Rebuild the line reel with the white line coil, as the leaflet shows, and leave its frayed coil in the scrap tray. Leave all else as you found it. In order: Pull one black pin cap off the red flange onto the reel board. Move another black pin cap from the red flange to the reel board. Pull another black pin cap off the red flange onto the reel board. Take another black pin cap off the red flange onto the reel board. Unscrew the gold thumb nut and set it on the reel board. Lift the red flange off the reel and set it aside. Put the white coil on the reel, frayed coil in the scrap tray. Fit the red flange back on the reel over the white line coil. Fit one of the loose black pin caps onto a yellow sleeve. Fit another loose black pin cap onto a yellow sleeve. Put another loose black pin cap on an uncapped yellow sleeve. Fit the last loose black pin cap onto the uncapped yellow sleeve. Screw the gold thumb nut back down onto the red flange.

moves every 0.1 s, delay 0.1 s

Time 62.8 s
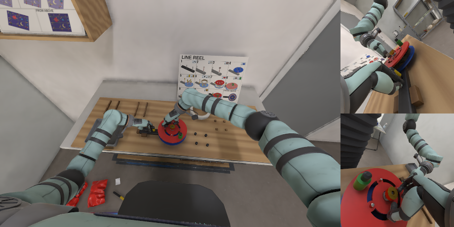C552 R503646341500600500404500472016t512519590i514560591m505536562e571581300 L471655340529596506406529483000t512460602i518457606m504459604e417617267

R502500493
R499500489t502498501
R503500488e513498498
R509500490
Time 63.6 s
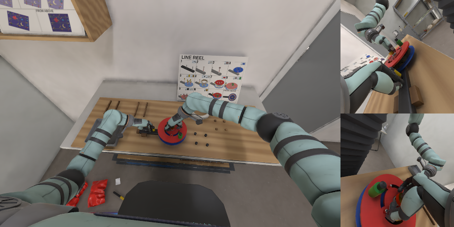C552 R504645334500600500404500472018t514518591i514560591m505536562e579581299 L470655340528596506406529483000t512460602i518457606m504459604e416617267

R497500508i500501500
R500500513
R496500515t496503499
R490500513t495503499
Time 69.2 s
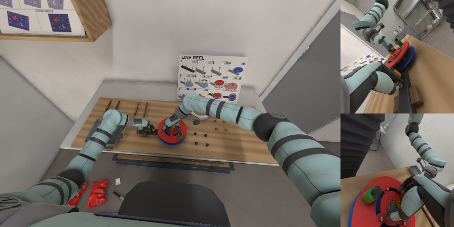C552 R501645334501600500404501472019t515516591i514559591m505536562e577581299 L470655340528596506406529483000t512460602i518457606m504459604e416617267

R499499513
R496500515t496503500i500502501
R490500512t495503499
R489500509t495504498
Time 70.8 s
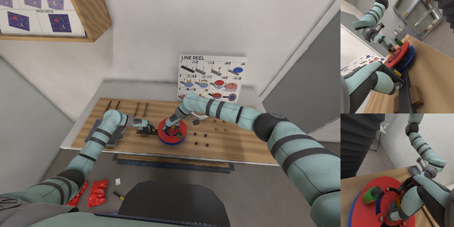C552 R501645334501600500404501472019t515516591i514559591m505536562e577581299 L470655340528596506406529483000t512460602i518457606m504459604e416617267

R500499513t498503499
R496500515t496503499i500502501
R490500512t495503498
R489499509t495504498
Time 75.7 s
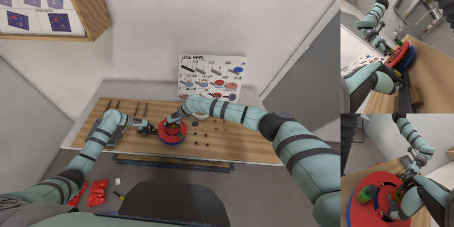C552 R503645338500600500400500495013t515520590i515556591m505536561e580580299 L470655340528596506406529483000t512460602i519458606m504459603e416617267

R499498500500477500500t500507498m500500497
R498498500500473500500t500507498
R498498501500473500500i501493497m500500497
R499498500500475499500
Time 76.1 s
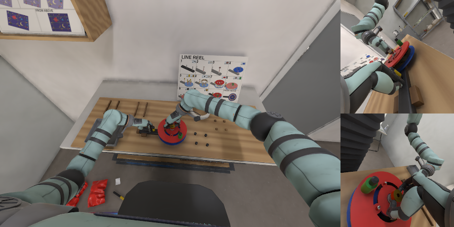C552 R503645338499600500406500465013t515521590i514556592m505536557e573581300 L470655340528596506406529483000t512460602i519458606m504459603e416617267

R499497499500477499500
R499497500500480500500m500500498
R499497501500484500500
R499495501500491499500
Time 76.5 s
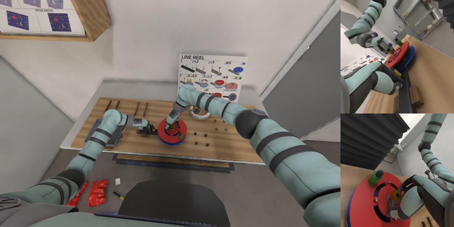C552 R503644338499600500424499435012t516521591i514556592m505537555e562580301 L470655340528596506406529483000t512460602i519458606m504459603e416617267

R500493501m500501499
R500492501
R500492500
R500494501
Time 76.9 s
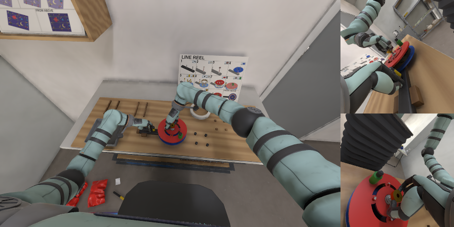C552 R503642338500600500429500429013t515522591i514556592m505537553e560579302 L470655340528596506406529483000t512460602i519458606m504459603e416617267

hold
hold
hold
hold
R500489500500502500500e508492503
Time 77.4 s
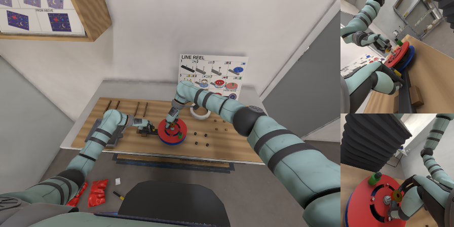C552 R503641338500600500429500429013t515522591i514556592m505537553e560578302 L470655340528596506406529483000t512460602i519458606m504459603e416617267

R502480501500507500500
R511483506500517500500
R520489512500527500500
R529494516499532500500
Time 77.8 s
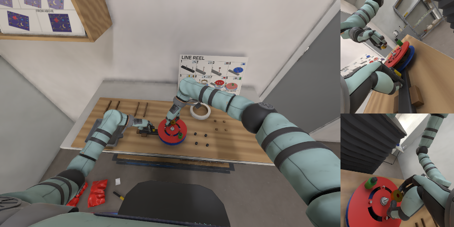C552 R505635339500600501420501440013t515522591i514556592m505537553e569575303 L470655340529596506406529483000t512460602i519458606m504459603e417617267

R536499519499532501500
R537500520500532501500
R535500519500532500500e536494488
R533501518500532500500e532492488
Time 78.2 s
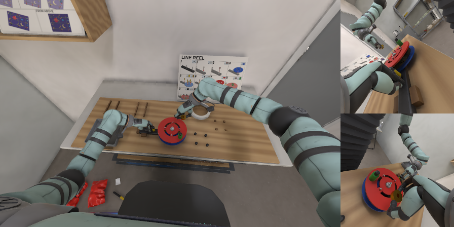C552 R519634346500600500401500485013t515522591i514556592m505537553e587575299 L470655340528596506406529483000t512460602i519458606m504459603e416617267

R530505517500531500500e526495488
R524518513500523500500e514505491
R516531509500513500500e502515493
R508539505500506500500e492521495
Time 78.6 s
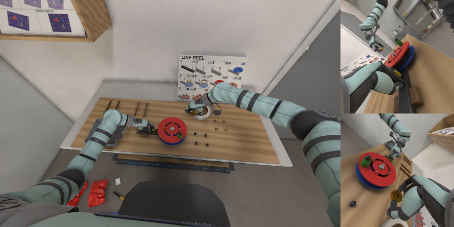C552 R533637353500600500404500529013t515522591i514556592m505537553e598573294 L470655340528596506406529483000t512460602i519458606m504459603e416617267

R502540502
R499535501
R498529500
R498522500
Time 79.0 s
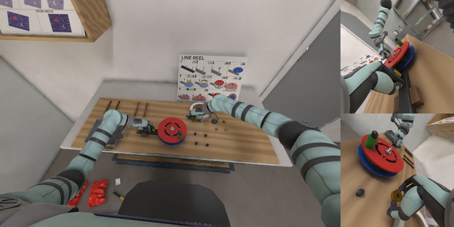C552 R535654354500600499406500535013t515522591i514556592m505537553e593583292 L470655340528596506406529483000t512460602i519458606m504459603e416617267

R499516501
R499508501
hold
hold
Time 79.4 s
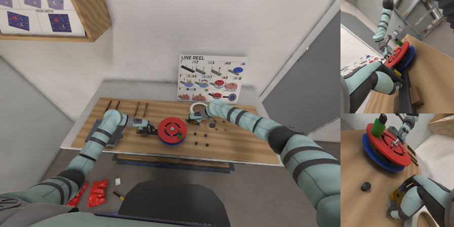C552 R535662354500600500406500534013t515522591i514556592m505537553e589588291 L470655340528596506406529483000t512460602i519458606m504459603e416617267

R500500501
hold
Rt500505498i501495498 L499511499t502496499m500502500
R499500501500499500500t500502499i500498499 L494500499t501507503i500497501m500492503
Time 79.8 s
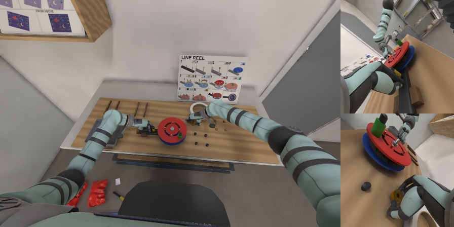C552 R535662354500600500406500534013t515522591i514556591m505537553e589588291 L470655340528596506406529483000t512460602i519458606m504459603e416617267

Rt500499500i500501500 L489487499499498501500t501528505i501478503m499477505
R499499500500499500500t500498500i500501500 L490478500496487501500t501542502i500463500m499463501
Rt499497500i500502500 L495477499493476501500t500537500i500466499m500471500
R500498497t499497500i500502500 L499478498492471500500i498476497m501479497e498506482
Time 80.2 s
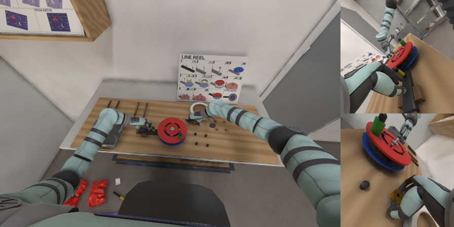C553 R535662353500600500406500533014t515521590i514558591m505537553e589588289 L467650339526596505407527474029t513482607i519441609m503438608e412616263

R501496498t499494501i499506500m500500501 L502479498492470500500i499488497e504508483
R501485499500502500500t498492500i499509500m500499505 L505483498492470500500i499493498e509508486
R501474499500505500500t498494500m500499506 L506486499492470500500i500495498e516509488
R500470499499515502500t499497500m500499506 L510488498492470500500i500496498e524511490
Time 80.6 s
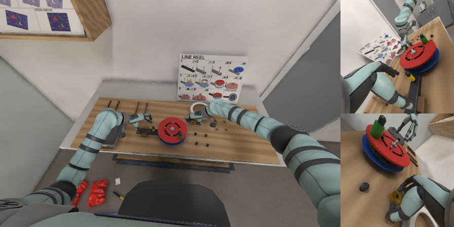C553 R535659354500600500406500534023t514514591i514563591m505537555e591586290 L467642339524597504429520433071t512504605i518421607m504418605e413619256

R500470499497525504500t500499500m500500504 L513490497492470500500i500496498e532512492
R500472497497528505500m500500503 L516493496492470501500i500496498e537511495
R500475495497529505500 L518495496492471501500i500496498e530506501
R498480491496530505500 L518495497492471501500e520502509
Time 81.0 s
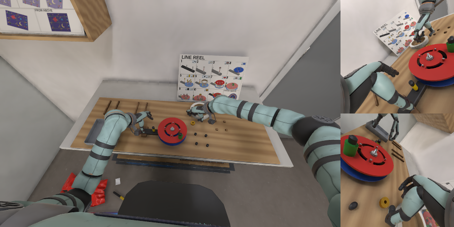C553 R535646353495600498422498562028t513511591i513567591m505536561e601574290 L472638338522597502467510406073t512504605i517421607m504417605e426624253

R494485487496529504500 L517496497493473501500i500497498e516500513
R493488483497529504500 L510497498496484500500i500497498e510500508
R492490479498530504500 L503498499499495500500i500497498e503499504
R491493476498530504500 Li500496498
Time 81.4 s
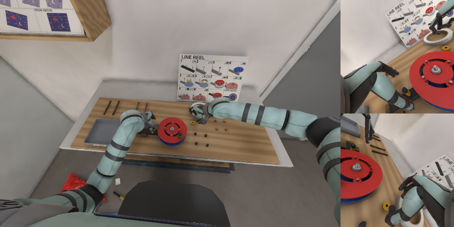C553 R533639348488599497457497590028t513511591i513568591m505536562e606574287 L479637337521598501503500400073t512504605i517421607m504417605e433624256

R490495476498529504500
R491497478498526504500 Li501496498
R493498482498521503500
R495499489498512501500
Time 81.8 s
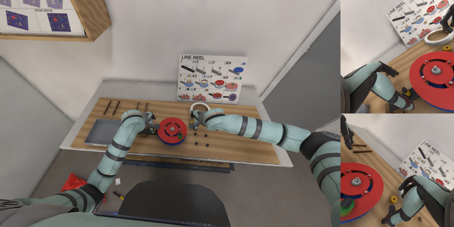C553 R529637338480598501499498600028t513511591i513568591m505536562e605584282 L479637337521598501504500400073t512504605i517421607m504417605e433624257

R498500496499504500500
hold
hold
hold
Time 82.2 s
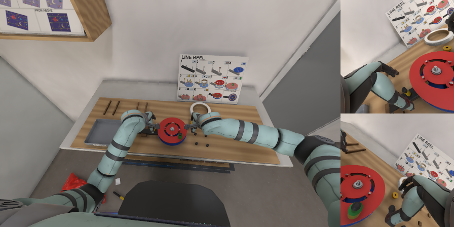C553 R528637336479598502510500600028t513511591i513568591m505536562e603587281 L479637337521598501503500400073t512504605i518421607m504417605e433624256

hold
R499499498
R499498497 L499499499
R500498497
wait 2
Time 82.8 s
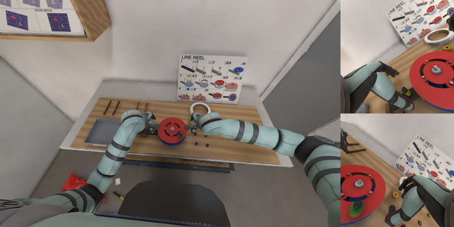C553 R528637335479598502510500600028t513511591i513568591m505536562e603587281 L479637337521598501503500400073t512504605i518421607m504417605e433624256

hold
Rt500499501i500502503m500500502
Rt501495508i500508510m499502515
Rt501487513i502515513m498519535
Rt501482511i503516509m499538538
Rt501484505i505512503m499546528
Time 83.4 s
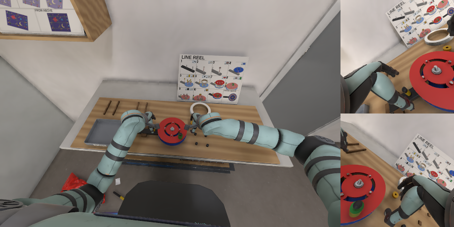C553 R528637335479598502510500600047t514503602i514581603m504543588e603587281 L479637337521598501503500400073t512504605i518421607m504417605e433624256

Rt499492500m500534511
Rt499496499m500521501
hold
hold
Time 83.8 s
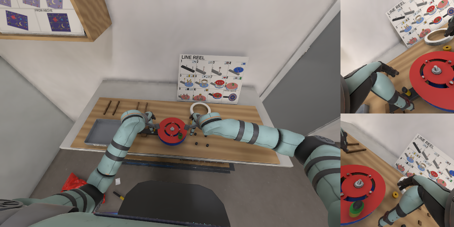C553 R528637335479598502510500600081t513490603i518589604m503586606e603587281 L479637337521598501503500400073t512504605i518421607m504417605e433624256

R495507500t499505501i500499500m500499499 L504507499e493498503
R492516500t500507501i500495501m500495500 L508516499e488497505
R492518500i500495501m500495500 L508518499e492498503
R493517499t500505501i500496501m500499500 L507517499i500497498
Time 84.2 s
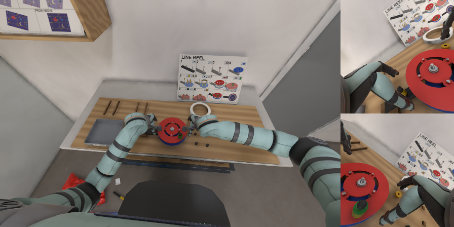C553 R526642336479598502510500600078t513495604i518586605m503586605e601589281 L481642337520598501504500400073t512504605i518421607m504417605e430624257

R495514499t499500500m500498500 L505514498i500497498
R498511499t500499500 L502510498i500497498
R499505499t500499500 L501505499i500496498
R498501499 L501501499i500496498
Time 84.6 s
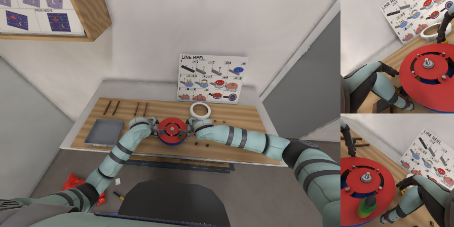C553 R524648336479598502510500600075t513496605i518583606m504583605e598593280 L483648337521598501503500400073t512504605i518421607m504417605e429624256

R497499499 L502499499i500496498
R497498499 L503499499i500496498
R496498499 L504498499i500496498
R496499499 L504498499i500497498
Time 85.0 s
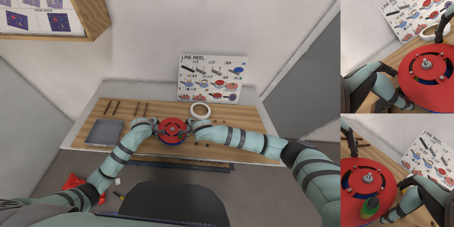C553 R523648336479598502510500600074t513496605i518583606m504583605e597594281 L484648337521598501503500400073t512504605i517421607m504417605e430624256

R496499499 L503498499t501499500i500493498m500501500
R496498499i500501499 L503498499t501496501i501495499m500502500
R497496499 L503497499t502496501
R498494499i501499500 L502494500i501499500
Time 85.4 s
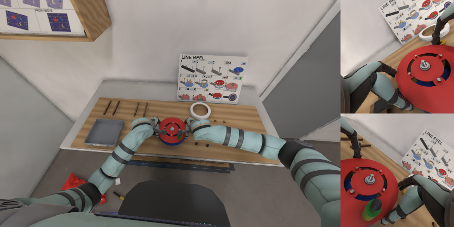C553 R522648336480598502510500600075t510496604i517584605m504583605e596594281 L485648337520598501503500400073t510503605i517417606m504418605e431624257

R499490499t503500500 L501490500
R499487499t504501500 L501487499t504498500
R499484499i502497500 L501484499e496497509
R498482499t504501500 L501483499e491495514
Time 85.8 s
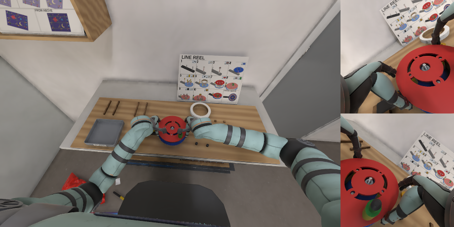C553 R522644336480598502510500599075t511496604i517584605m504583605e597593281 L485644337521598501503500400071t510502605i517416606m504419605e432624257

R498483500t504500500i502497501 L501483499t505499501i500501500e496496510
R498485499t505501500i502497501 L501485499i500499500
R499490498 L501490499t505500501
Rt505501501 Lt505499500i501500500
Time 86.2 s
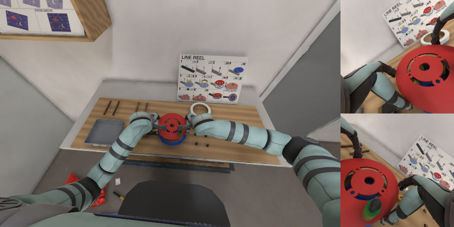C553 R522638336480598502510500599075t512496604i517584605m504583605e598591283 L485638337521598501503500400072t510502605i516416606m504419605e430622261

R499497499 Li501502500
Ri501496501
Lt506498501
R498498499t504502501 Lt505498501i500499500
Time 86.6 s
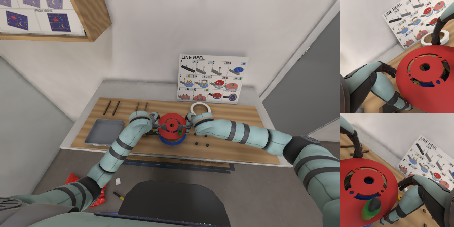C553 R522638336480598502510500600075t512495604i518583605m504583605e598590283 L485638337521598501503500400073t509503604i517416605m504419605e430622261

Lt505499501
Li501499500
R500498499 L503498499t504500500
R508498501e508493500 L511498500t505498500i501501500
R519497503500499500500t504502500 L522498501500499500500t506497501i500502501e511498513
R530497504500498500500 L533498503t505498501i500501500e511494522
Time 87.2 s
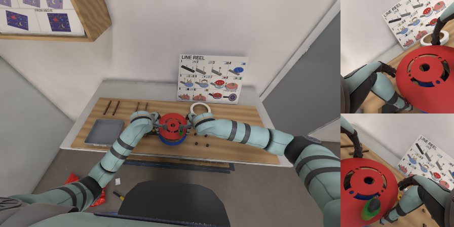C553 R524638336480598502510500600075t512495605i518583605m504583605e600589283 L487638337521598501503500400073t509503604i517415605m504419605e432622262

R538498506t504503500 L540498504500498499500e513490528
R541498506500499501500t504503500 L544498504500498499500e515486533
R541498506500498501500 L544498504500498499500t506497501i501501500e516482536
R541498506500498500500 L544497504500498499500e519479537
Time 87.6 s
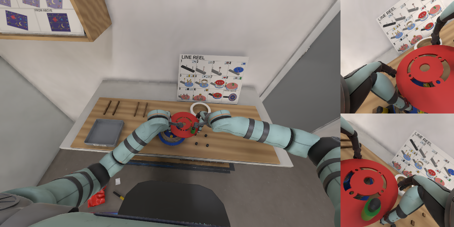C553 R540638339480598501508500600075t512495604i518583605m504583605e611582277 L503638339520598501506500400073t509504604i516417606m504419605e437618273

R542498506500498500500t505503501 L544497504500498499500e523477535
R542498507t505504501i502497501 L544498504i501499500e531481525
R541498507500499500500 L544497504500498499500e538485514
R541497506500498500500 L544497503e541485509
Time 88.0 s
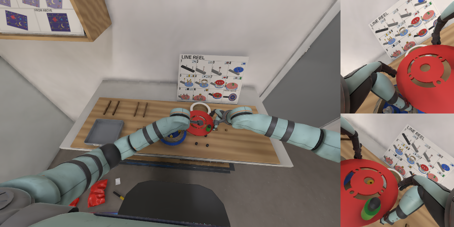C553 R559638342479598500505501600075t513496604i518583605m504583605e620574270 L522638341520598501508500400073t509504604i516418606m504419605e447609287

R541498506 L544498503500499499500e539479512
R541501506501499500500t505503501 L544501503500498499500e537469518
R540505507501498500500i501495501 L543505503e538464518
R536513506 L539512504e540465511
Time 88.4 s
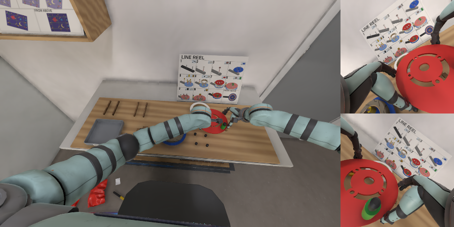C553 R578638345479598500502500600075t513496604i518584605m504583605e625567265 L541639343520598501511499401073t509503605i516416606m504419605e464600293

R531519505 L534519504500499499500e543468500
R524523503 L526520503e543474491
R517522501 L515512501
R508513500 L505503499
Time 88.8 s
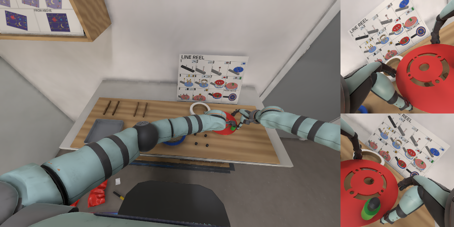C553 R592647347479598500501500600075t513496604i518583605m504583605e625567265 L556648345520598502512499401073t509503605i516415606m504419605e482587293

R501503500 L499498499501500499500
Rt503503501i500496501 Lt502497500i501500500
hold
Rt502503501
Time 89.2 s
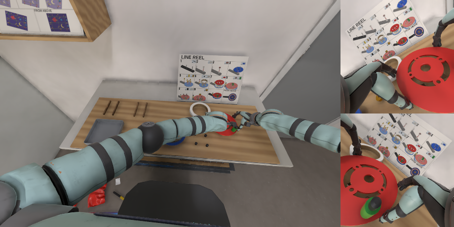C553 R595651348479598500501500600074t515496605i519582606m504583605e625569266 L557649346520598502512500401071t511502605i517416606m504419605e484586292

Lm500501500
Rt501503500
Ri500497500 L499498498t503500500
Rt500503500
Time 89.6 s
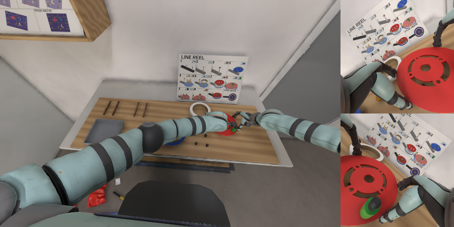C553 R595651348479598500501500600074t515496605i518582606m504583605e624569266 L557649346521598502512500401070t510501604i517416606m504420605e484586292

Li500499499
R497496499
R496494498t500503501
R495493498i500498500 Li500497499
R495494499 Lt503500501i501497499
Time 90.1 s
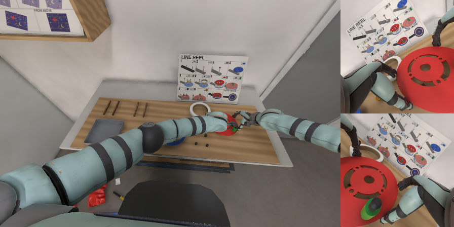C553 R595650348479598500501500600074t513496604i518582605m504583605e625569265 L557649346521598502512500401071t511502604i517417606m504420605e484586292

R496495499
Rt503503501i501497501
Lt504497500
Ri502497501 Lt504495501i501499500
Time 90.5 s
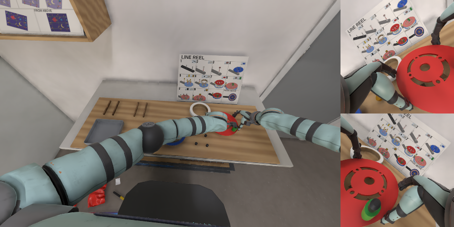C553 R594649348480598500501500600074t511496605i517583605m504583605e625568265 L557649346520598502512500401072t510503605i516417606m504420605e484586292

Rt504503500
R497497499 L499497499t503497501
Rt504502500e502503500 Lt504498500e498505504
Ri502496501e504505500 L499497498i501501500e495511508
Re505506500 Li501502500e494515510
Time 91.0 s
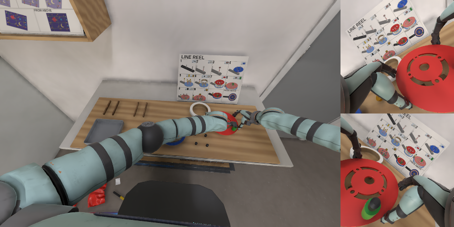C553 R594648348480598500501500600074t512497604i517583605m504583605e625568265 L557648346521598502512500401071t510501605i516415606m504420605e483586293

R497496499e506505499 L500496500i501501500e494516510
R497496499e506506499 Lt504499501i501500500e495518510
Rt504501501e505506500 Lt504499501i501499500e496517510
Ri502495501e505506500 L500496498t504500500e497516508
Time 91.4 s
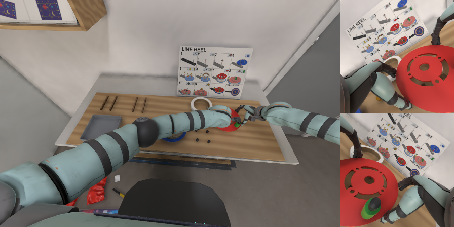C554 R594640344480598500501500600074t512497604i518583605m504583605e628562261 L557640342521598502512500401071t510501604i516415605m504420605e479586294

R497497499e504505500 Lt504500500e499514507
R497498499e502505501 L500498499e500510505
R497498498e501504501 Le501506503
hold
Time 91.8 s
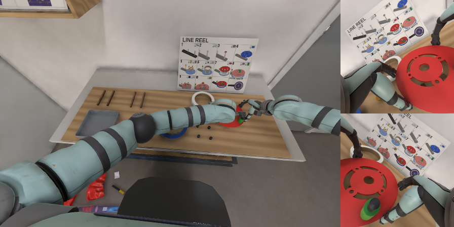C556 R593632341480598500501500600075t513495605i518582605m504583605e630557257 L557632339521598502512500401072t510502604i517415605m504420605e477585294

hold
Rt503503500
hold
Ri501497501
